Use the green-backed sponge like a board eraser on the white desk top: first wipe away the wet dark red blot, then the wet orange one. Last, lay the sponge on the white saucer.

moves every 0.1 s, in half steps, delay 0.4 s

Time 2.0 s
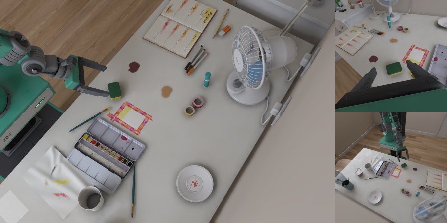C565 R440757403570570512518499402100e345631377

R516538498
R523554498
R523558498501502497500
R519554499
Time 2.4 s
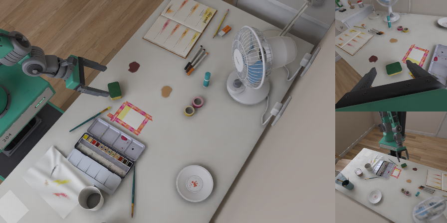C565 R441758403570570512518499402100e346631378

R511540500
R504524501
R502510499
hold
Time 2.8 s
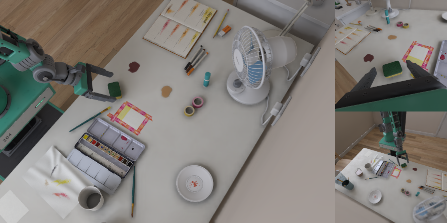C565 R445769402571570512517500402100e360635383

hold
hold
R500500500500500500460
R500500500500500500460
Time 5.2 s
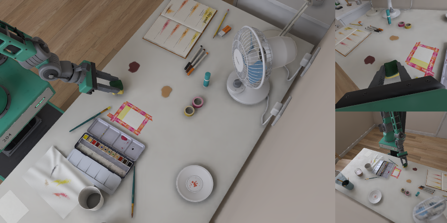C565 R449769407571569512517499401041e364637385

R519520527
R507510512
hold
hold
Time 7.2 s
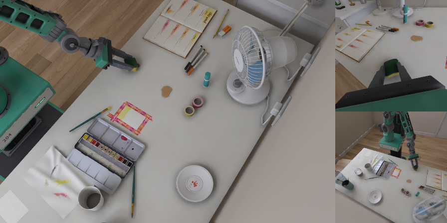C565 R460774435573568509513498401039e373648405

R519502459
R510502445
R508502442
R507502444
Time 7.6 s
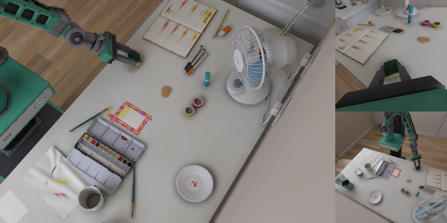C565 R465774440573568509513499401039e374650408

R507496450
R510480462
R518464474500502500500
R541462466500510500500
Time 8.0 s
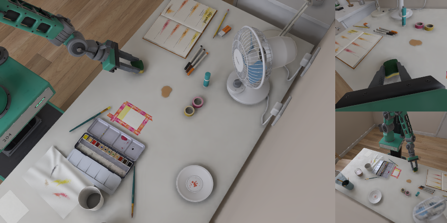C565 R467774429573568509513499401039e376648403

R562474448499520498500
R573490439499526498500
R572506440501524497500
R557518451499516498500
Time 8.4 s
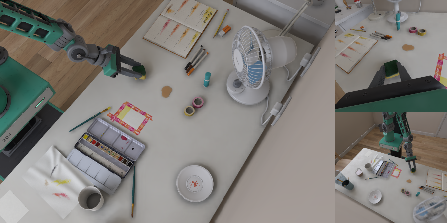C565 R470769421573568508512499401039e375645397

R537526467
R518518485
hold
hold
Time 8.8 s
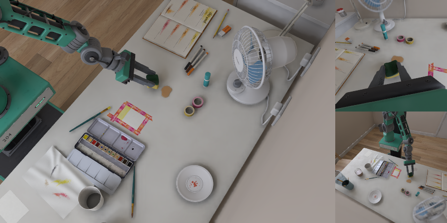C565 R485768409574567496496499400039e381647395

hold
R503512501
R510524503
R525520506
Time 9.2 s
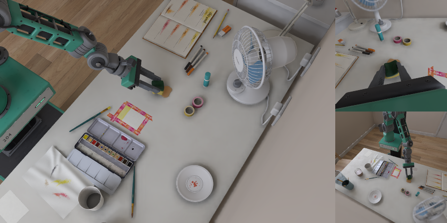C565 R488771406574567495494499400039e386651395

R539512509
R551506511
R553504510
R550504503
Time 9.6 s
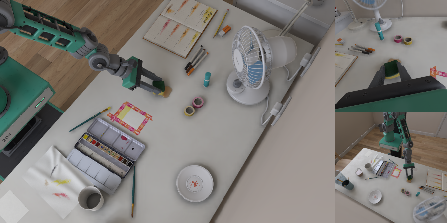C565 R490774407574567495494499400039e387652395

R543504495
R530504476
R517502460
R502502454
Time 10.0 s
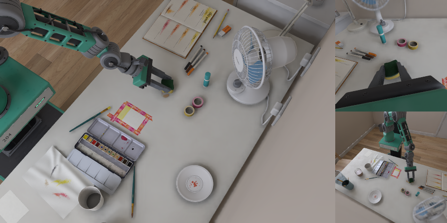C565 R500774409574567495494499400039e392657396

R486504462
R467504474500500500500
R451504482
R443504485
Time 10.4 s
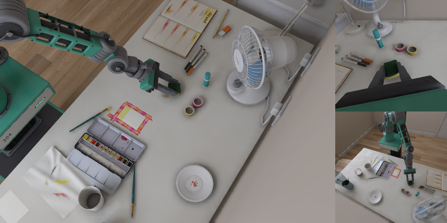C565 R505774403574567495495499400039e395659394

R446502486
R461496487
R476484487
R492470484
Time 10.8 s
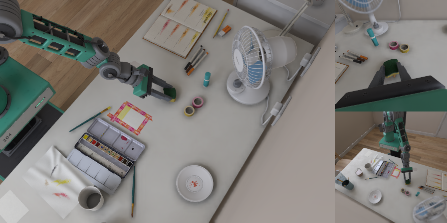C565 R498774398575566495495499400039e393656391

R501460485
R503472490
hold
hold
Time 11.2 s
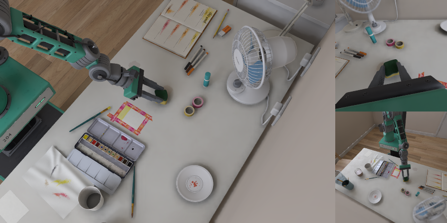C565 R491772396574567495495499400039e388651389

hold
R508492476500504500500
R518486451500508500500
R527480428500512500500
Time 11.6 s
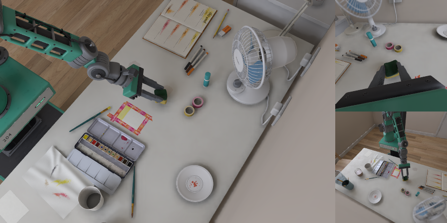C565 R491767394574567495495499400039e385648387

R533476415500516500500
R536478406500516500500
R538484401499516498500
R537492399499518498500
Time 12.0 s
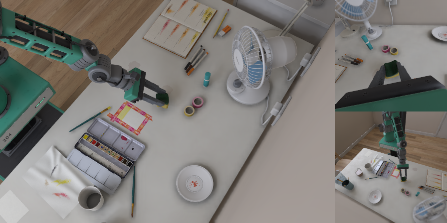C565 R494765387574567492491499400039e385648385

R538494401499518498500
R536498400499516498500
R536498400499516498500
R537500399500516500500
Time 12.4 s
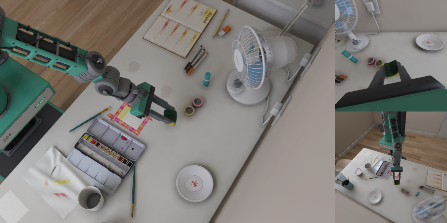C565 R501761367573566484479499402039e387648379

R537498399500516500500
R537500399499516498500
R536500401499518498500
R535510404499518498500
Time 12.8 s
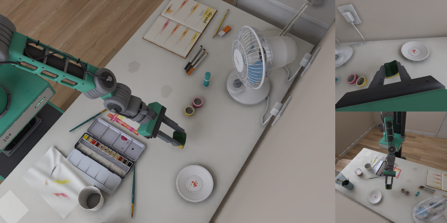C565 R509761345571566475467499405039e393652372

R532520412499518498500
R522534432497516499500
R514544457497512499500
R508540480499506498500
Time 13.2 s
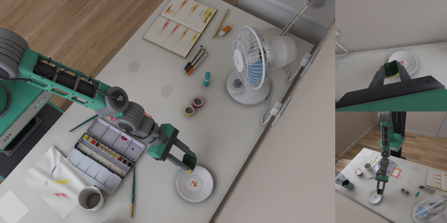C565 R517761324567566467456500410039e399659365

R502532493
R500516500
R498510501
hold
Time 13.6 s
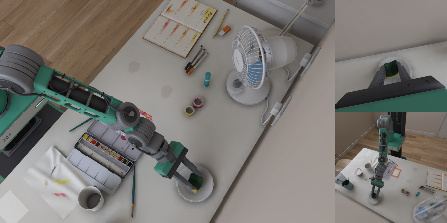C565 R521769311564565460447499415039e405669360

hold
R498504501501500502540
hold
hold
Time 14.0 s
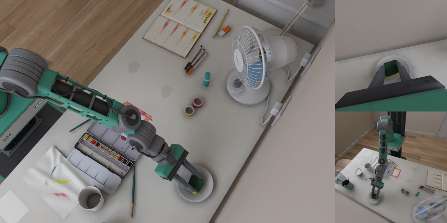C565 R522771311565565459447500415039e407672360

hold
hold
hold
hold
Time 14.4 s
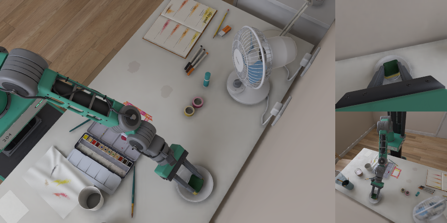C565 R521772311564565460447500415049e407672360

hold
R500496500
R493480505
R484460510
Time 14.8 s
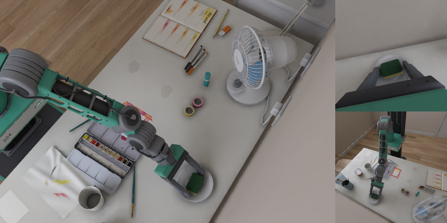C565 R521772311564565460447499415079e407672360

R471440513
R455430517
R441424519
R435430520
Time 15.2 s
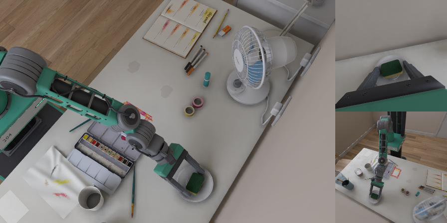C565 R520769311564565460447499415079e406670360

R444444516
R455460512
R475478507
hold
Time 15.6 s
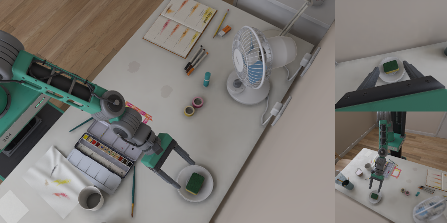C565 R510754315565565460447500415079e397657363

hold
hold
hold
hold
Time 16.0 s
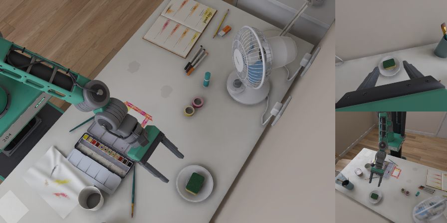C565 R502747317564565460447500415079e387647365

hold
hold
hold
hold
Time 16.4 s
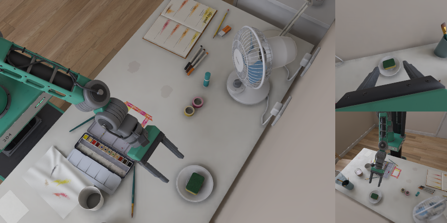C565 R502747317564565460447499415079e387647365

hold
hold
hold
hold
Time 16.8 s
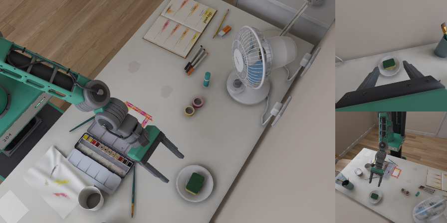C565 R503747317564565460447499415079e387647365

hold
hold
hold
hold
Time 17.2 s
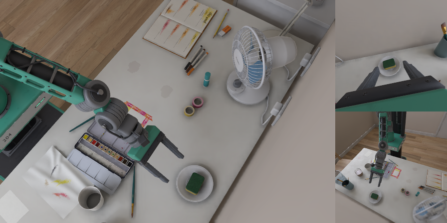C565 R503747317564565460447499415079e387647365

hold
hold
hold
hold
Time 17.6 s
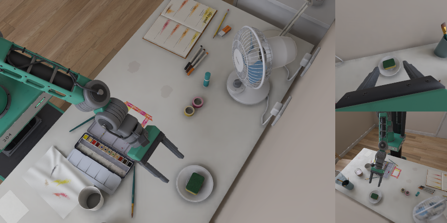C565 R503747317564565460447499415079e387647365

done
